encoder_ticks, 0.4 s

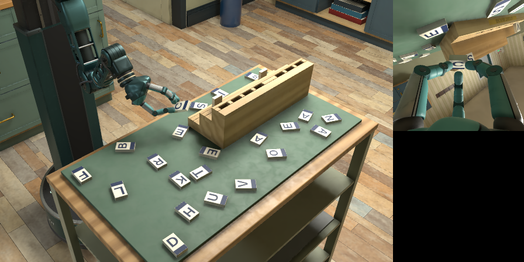R joints 6 10 132 4 -98 -61, 551 50 970, 78 54 -32, -14 65 75, 19, tips 0 -22 152, 21 12 152, -6 4 146. Torso joints 610. Base. Camera 1410 -696 1776, -55 55 -63, 70 71 0
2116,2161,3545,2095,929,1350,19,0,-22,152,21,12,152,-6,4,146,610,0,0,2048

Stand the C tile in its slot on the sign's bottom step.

1980,2110,3555,2075,989,1762,4,0,-11,147,5,3,144,-7,3,146,610,0,0,2048
